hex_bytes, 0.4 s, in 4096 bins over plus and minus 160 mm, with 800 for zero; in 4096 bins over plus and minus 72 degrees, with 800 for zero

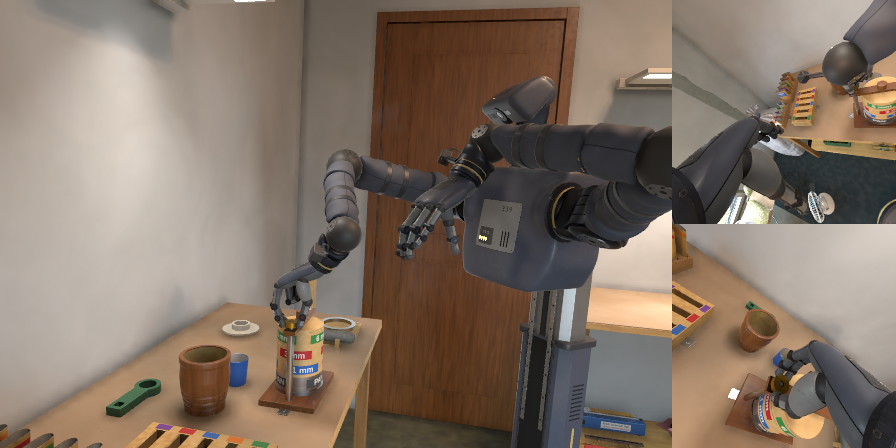R -81 336 989, 0 100 -1, -94 0 33, 21, tips 15 28 124, 25 63 125, 6 64 125, -10 43 56, -22 42 51. L 175 145 852, 0 100 0, 91 0 42, 96, tips 15 12 123, 21 -106 124, 4 -106 125, -13 -107 122, -28 -104 102. Base. Camera 528, 1 12 99, 100 -4 0

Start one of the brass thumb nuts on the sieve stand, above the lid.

7EF8037FE7F37FCC6BF108087E280E80680F80D7FE80C8008008008008008008007FC800801800800800000800800800800800800800800800800800800800800800800800800
